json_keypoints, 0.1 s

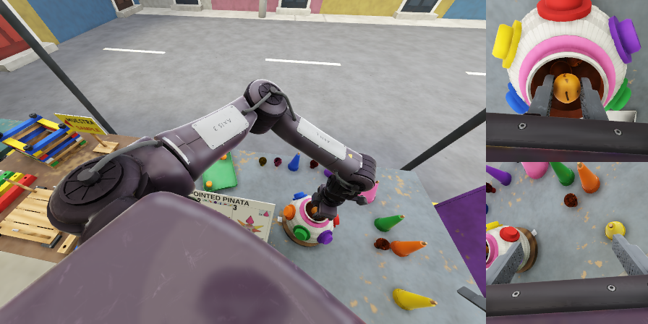R 398 -400 1090, 54 26 -80, -10 -92 -37, 110. L 460 -34 945, 0 0 -100, -92 -39 0, 31. Base. Head 40 54. Camera 111 44 1566, 45 38 -81, 64 -77 0
{"right": {"points": [333.3, -431.3, 1185.6, 404.8, -340.0, 1113.8, 391.6, -460.0, 1065.6]}, "left": {"points": [460.8, -33.4, 1064.8, 437.0, -43.7, 944.9, 483.7, -23.8, 944.7]}, "base": [0.0, 0.0, 0.000], "head": [0.694, 0.936]}

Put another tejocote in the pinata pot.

{"right": {"points": [333.2, -432.4, 1184.9, 404.8, -341.1, 1113.0, 391.5, -461.1, 1064.8]}, "left": {"points": [459.5, -33.2, 1034.0, 437.4, -43.2, 914.0, 481.5, -24.4, 913.9]}}
